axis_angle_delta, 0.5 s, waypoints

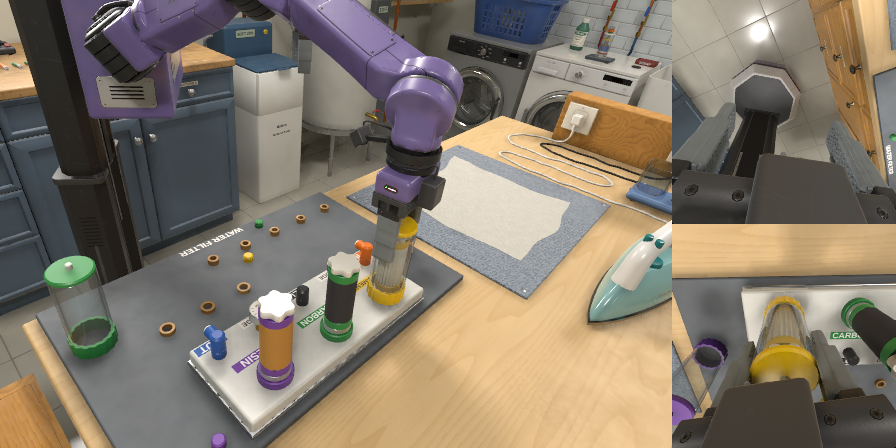R 468 -655 147, 0 1 -100, -74 -68 -1, 55. L 416 -75 247, 0 0 -100, 0 -100 0, 94. Base. Camera 244 -1114 509, 23 79 -56, 97 -22 8

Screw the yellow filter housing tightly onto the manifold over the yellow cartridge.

right position: 0.0 0.0 0.0; rotation: 0.00 0.01 -1.00 73.0; gripper: 4.7
left position: 0.0 0.0 0.0
